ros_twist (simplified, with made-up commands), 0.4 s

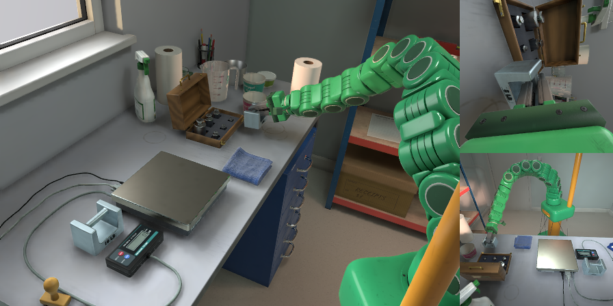R 803 315 90, 47 78 -42, 22 36 91, 12. Camera -461 562 783, 82 -11 -57, -10 -99 6

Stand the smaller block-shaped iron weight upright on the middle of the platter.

twist: {linear: {x: -0.068, y: 0.082, z: 0.125}, angular: {x: 0.02, y: 0.00, z: 0.09}}
gripper: {position: 0.000}
